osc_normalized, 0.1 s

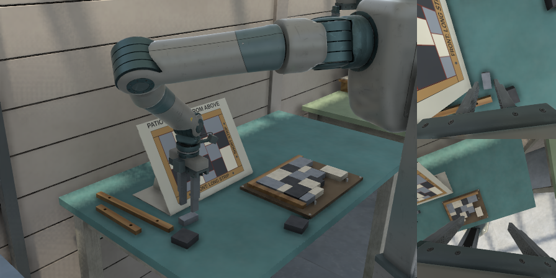R 498 -156 1358, 0 0 -100, 0 -100 0, 128. L 327 492 942, 0 0 -100, -93 -36 0, 44. Base. Camera -786 847 1628, 87 -32 -38, -35 -94 1

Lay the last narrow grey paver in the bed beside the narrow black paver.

[0.000, 0.000, 0.000, 0.000, 0.000, 0.000, -1.00, -0.001, 0.000, -0.063, 0.000, 0.000, 0.000, 0.32, 0.000, 0.000, 0.000]
